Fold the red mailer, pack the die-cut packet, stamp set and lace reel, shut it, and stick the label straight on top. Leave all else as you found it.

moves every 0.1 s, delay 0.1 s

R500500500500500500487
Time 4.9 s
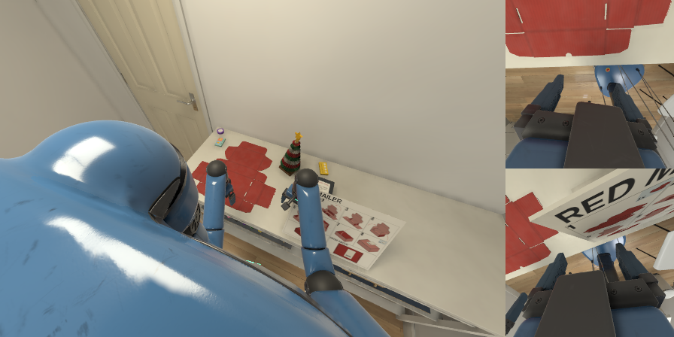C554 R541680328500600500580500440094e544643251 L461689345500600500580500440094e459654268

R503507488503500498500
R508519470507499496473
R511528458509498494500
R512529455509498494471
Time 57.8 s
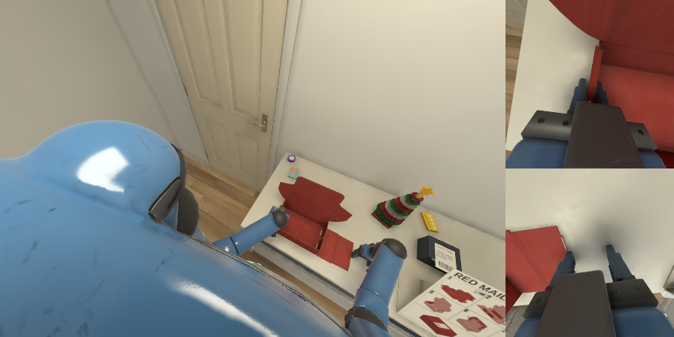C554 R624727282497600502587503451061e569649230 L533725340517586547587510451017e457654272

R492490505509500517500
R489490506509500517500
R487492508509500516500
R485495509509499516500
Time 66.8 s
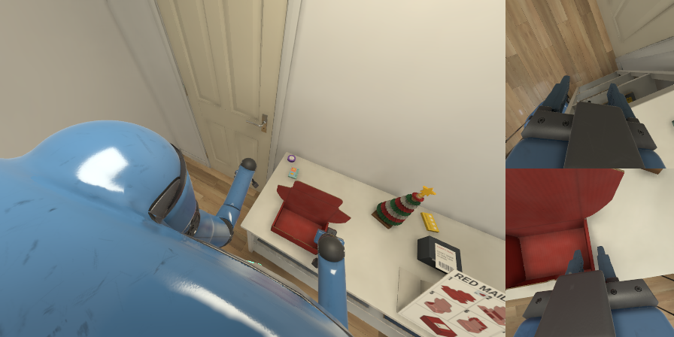C554 R576691300536584540586486451030e544654198 L478710390482593532587501548073e465652292

L479502527498488498500
L493500509
L500499501501499500500
hold
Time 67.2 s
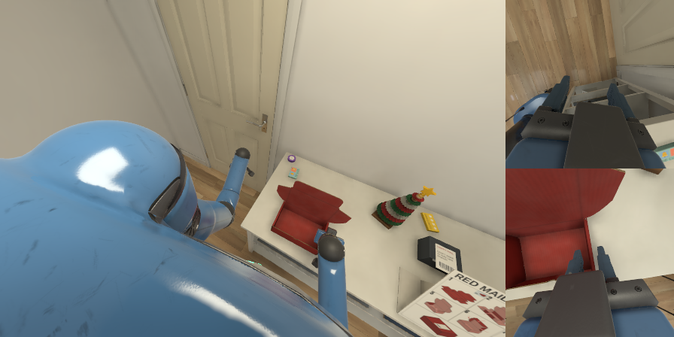C554 R577691300536584540586486451030e544654198 L471711400480594527579500561073e467648306

hold
hold
hold
R499500500 L499500500
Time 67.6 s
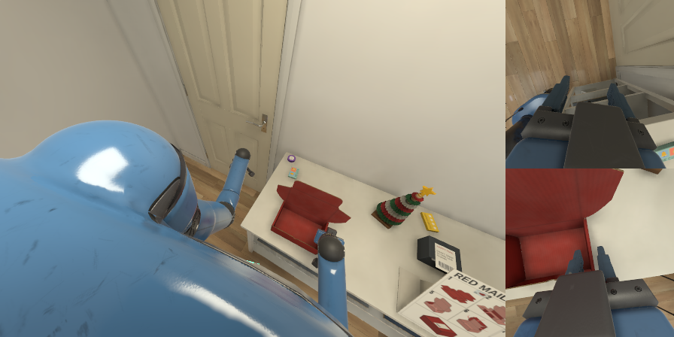C554 R577691300536584540586486451030e544654198 L471710400479594527579500561073e466648306

R498498499
R497497498 L499499499
L499499499
R500500498
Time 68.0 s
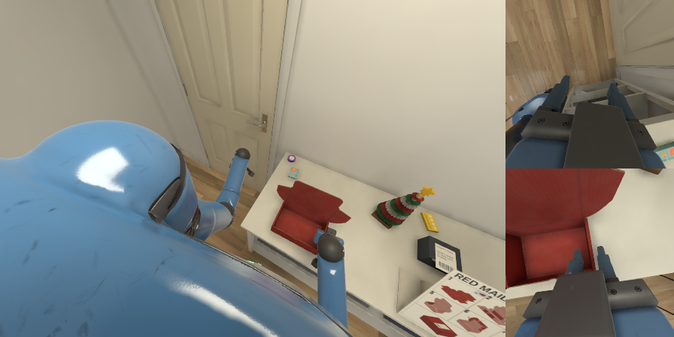C554 R576690300536584540586486452030e544654198 L471710400479594527579500561073e466648306

hold
hold
hold
B499502497
B497508490
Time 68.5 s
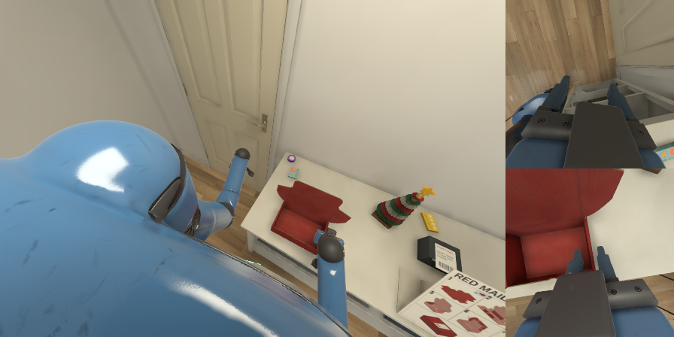C554 R576690299536584540586486451030e544654197 L471710400479594527579500561073e466648306

B495515482
B493522475
B491528468
B489533462
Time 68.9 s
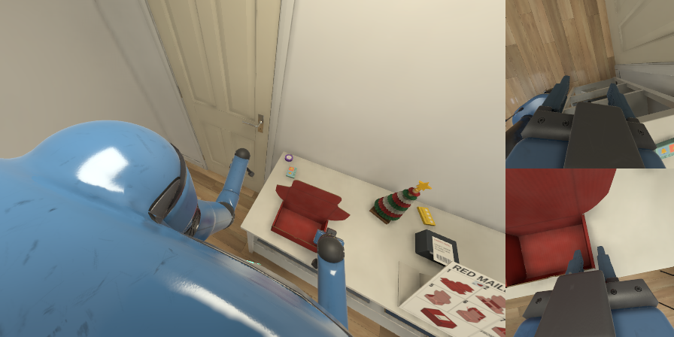C554 R575691300536584540586487451030e543654198 L470710400479594527579500561073e465648307

B488537457
B488540453
B488543450
B487545448
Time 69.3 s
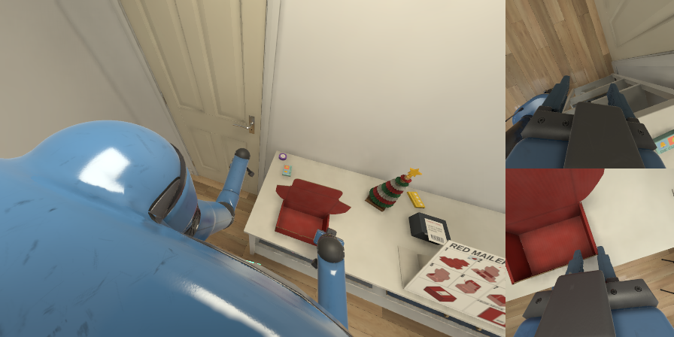C554 R576690300536584540586486451030e544654198 L471710400479594527579499561073e466648306

B486546446
R499500501 B486546445
B487545447
B487544449
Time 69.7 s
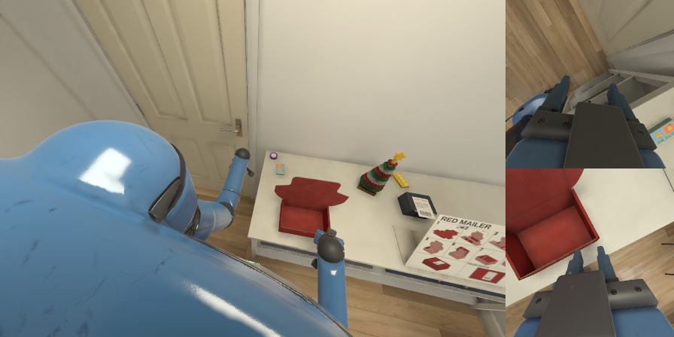C554 R576691299536584540586486451030e544654198 L471710400479594527579500561073e466648306

B488541452
B489537456
B490532462
B491527468
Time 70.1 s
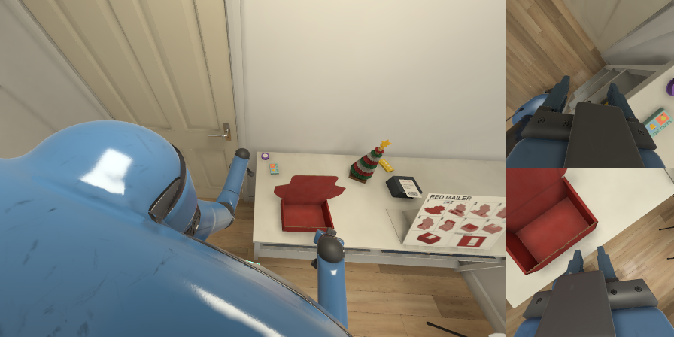C554 R576690300536584540586486452030e545654198 L471710400480594527579499561073e467648306

B492522474
B494516481
B497509488
B499504495
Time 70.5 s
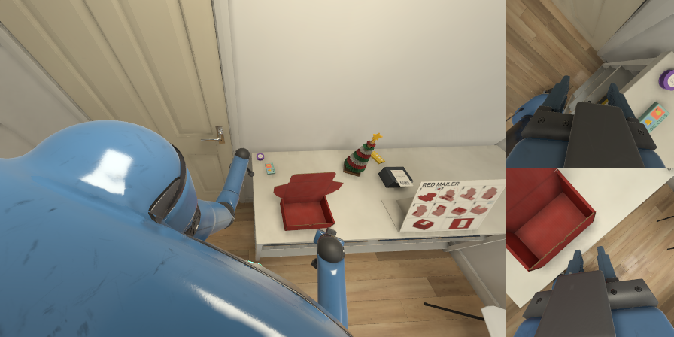C554 R576690299536584540586486451030e545654197 L471711400480594527579499561073e467648306

B498505493
B496511483
B494519471
B492527460
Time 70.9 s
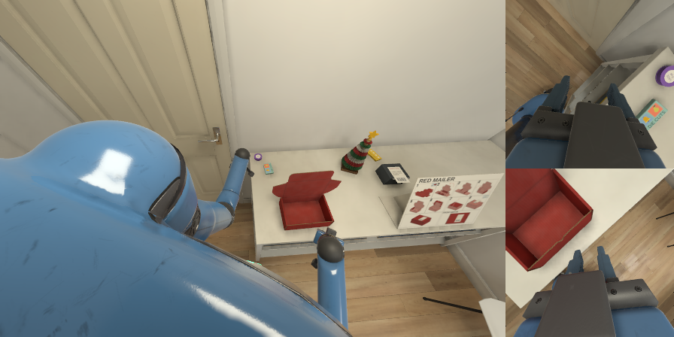C554 R575691300536584540586487451030e543654198 L470710400479594527579500561073e465648306

B490534451
B489539444
B488542438
B488544434
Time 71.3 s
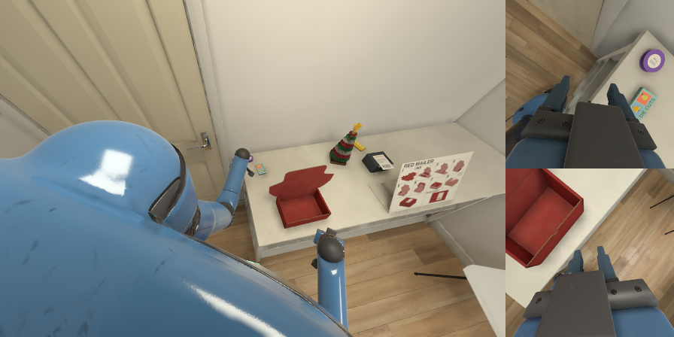C554 R576690300536584540586486451030e544654198 L471710400479594527579499561073e467648306

B489545433
B489544433
B489542435
B489540440
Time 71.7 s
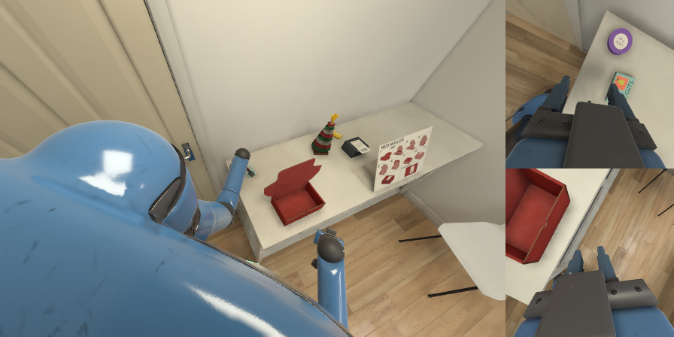C554 R576691300536584540586486451030e544654198 L471710400479594527579500561073e466648306

B490536447
B491530454
B493523463
B495516475
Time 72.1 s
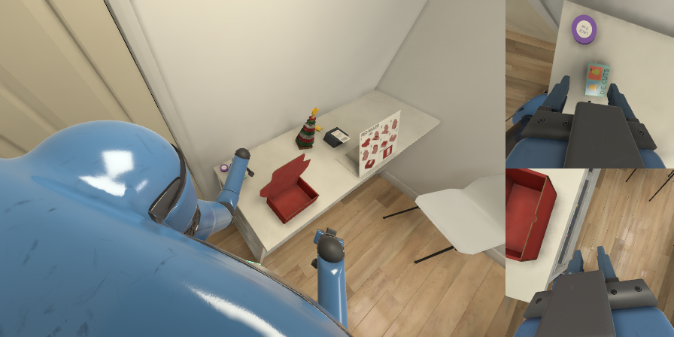C554 R576690299536584540586486452030e544654197 L471711400480594527579499561073e467648306

B497509486
hold
hold
hold
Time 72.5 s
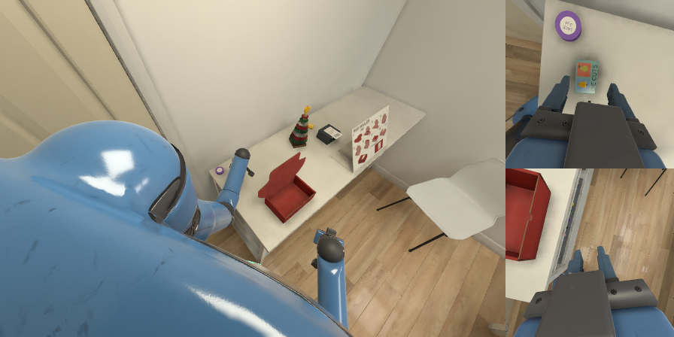C554 R576691299536584540586486452030e545654197 L471711400479594527579500561073e467648306

hold
hold
hold
L493521503500495500500
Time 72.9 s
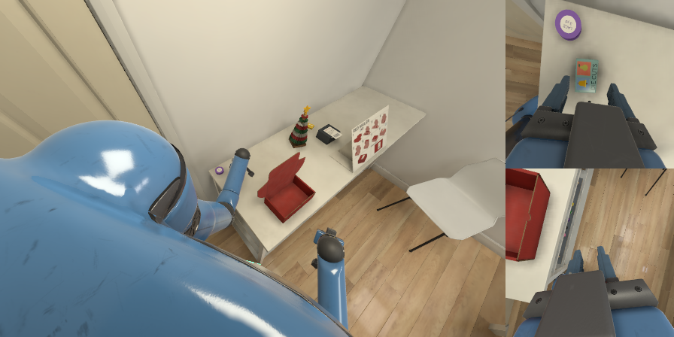C554 R576691300536584540586486451030e544654198 L471710400479594527579500561073e466648306

L488539505500490500500
L492537504500493500500
L498525502
L499513500
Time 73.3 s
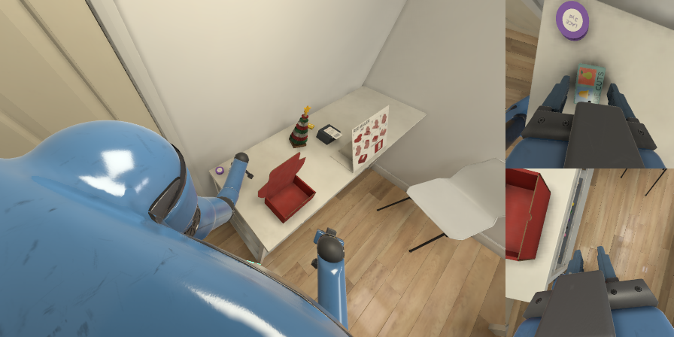C554 R576691300536584540586486451030e544654198 L467723401477594525573500568073e467646311

L499503499500500500500
L500499499
L500499499500500500496
L500500500
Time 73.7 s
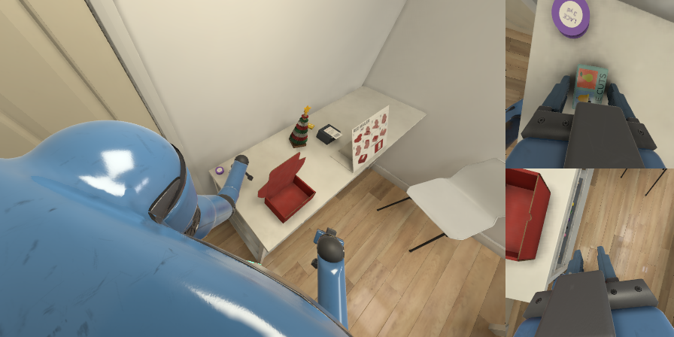C554 R576691300536584540586486451030e544654198 L467726401477594525573500568073e467645312

hold
L500500500500500500496
hold
L500500500500500500496
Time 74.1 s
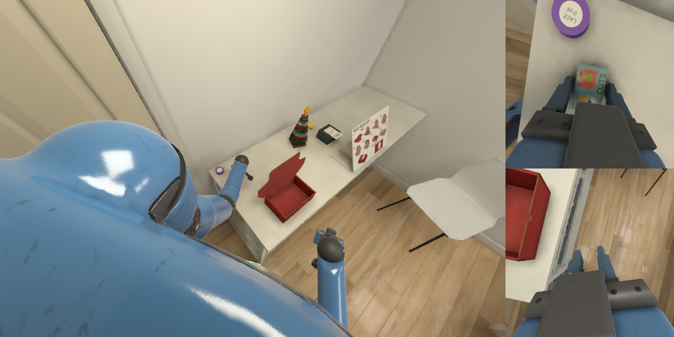C554 R576691299536584540586486451030e544654197 L467726401477594525573500568065e467645312

hold
L500499500500500500496
hold
L500500500500500500496
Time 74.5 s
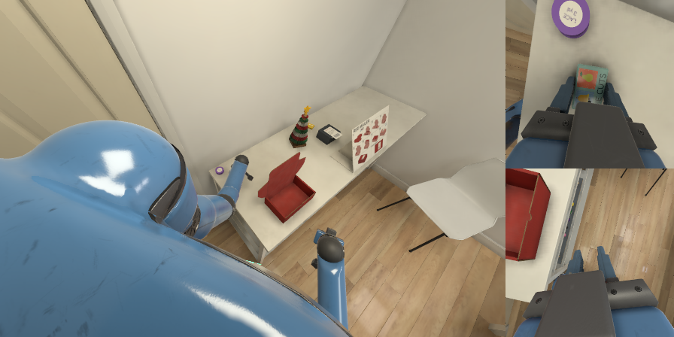C554 R576691300536584540586486451030e544654198 L467726402477594525573500568057e467645313

hold
L500500499500500500496
hold
L500500500
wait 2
L499477494
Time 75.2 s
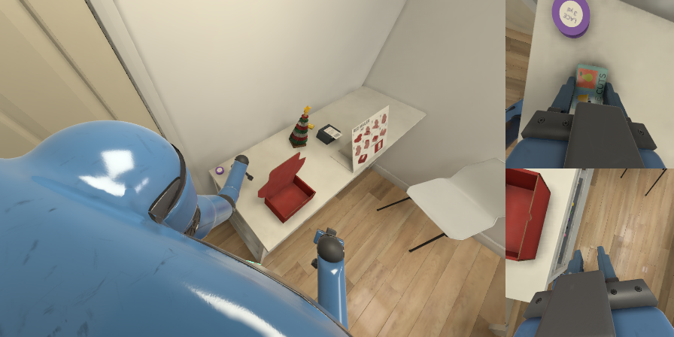C554 R576691300536584540586486451030e544654198 L467726401477594525573500568055e467645312

L498456486
L496457471
L493465456
L492471449
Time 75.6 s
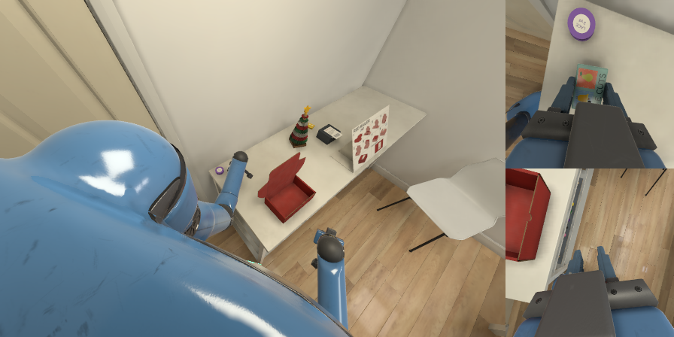C554 R576691299536584540586486451030e544654197 L466712395477594525573500568055e465649301

L492473449
L492475449
L492475449
L492475448
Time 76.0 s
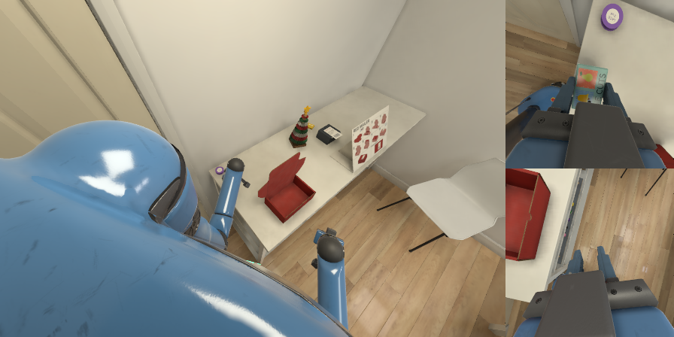C554 R576691300536584540586486451030e544654198 L462699370477594525573499568055e460654275

L494474448500501500500
L501475449501502499500
L512477452503503497500
L530481462506504493500
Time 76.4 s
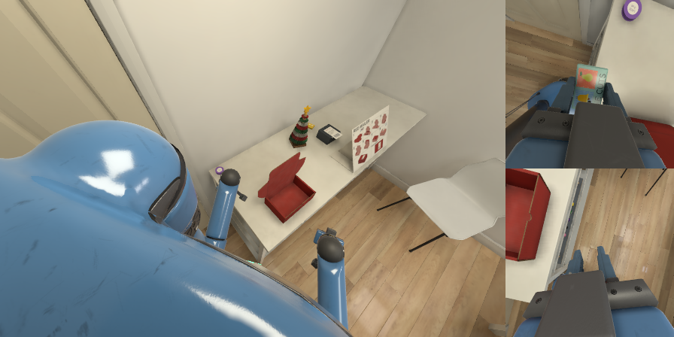C554 R576691300536584540586486451030e544654198 L461689350478594527574498567055e456653259

L545485471508506490500
L553487477509508489500
L555488479510508489500
L556488479510508489500
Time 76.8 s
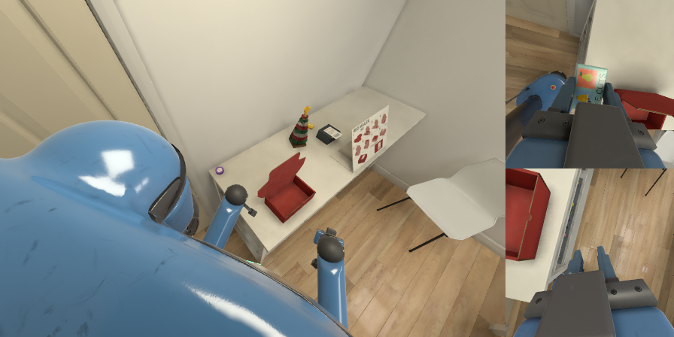C554 R576691300536584540586486451030e544654198 L478682337492592539578482559055e445649247

L556489480510508489500
L557492484508506490500
L557499490505504494500
L551511504498501501500
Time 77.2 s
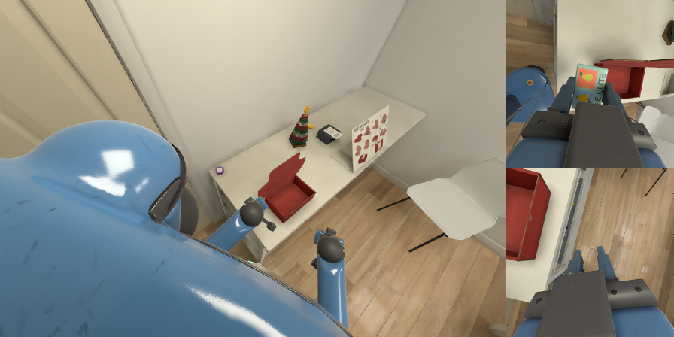C554 R576690300536584540586486451030e545654198 L503677328510585552580462547055e433648255

L545523518492498508500
L540528526489495511500
L537529528489494512500
L534530527489494513500
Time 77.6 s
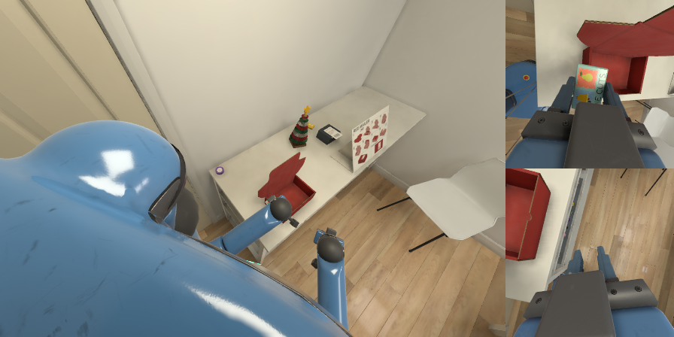C554 R576691300536584540586486451030e544654198 L522686334501590544581473552055e455654270

L532532525489495512500
L524540518491496509500
L515549510495497505500
L507555504498499502500
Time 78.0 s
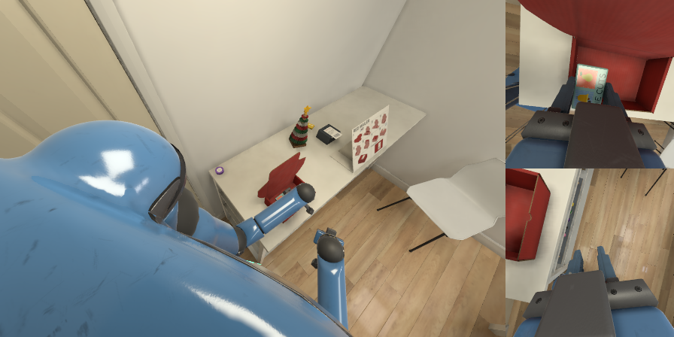C554 R576691299536584540586486451030e544654197 L536701345481594529579497561055e479651286

L502554500
L500539498
L499522498500501499510
L499510498500501499508
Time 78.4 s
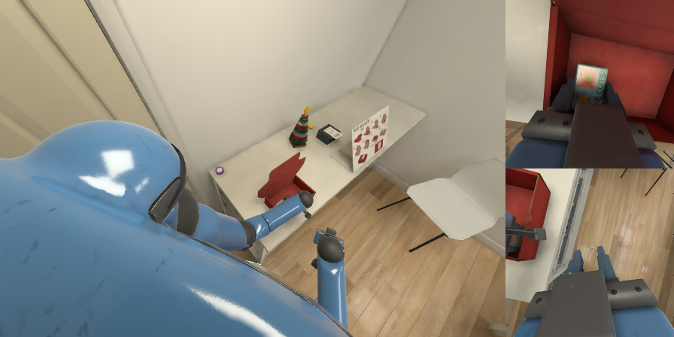C554 R576691299536584540586486451030e544654198 L538724346478594527578500562055e485649289

L500504499
hold
hold
hold
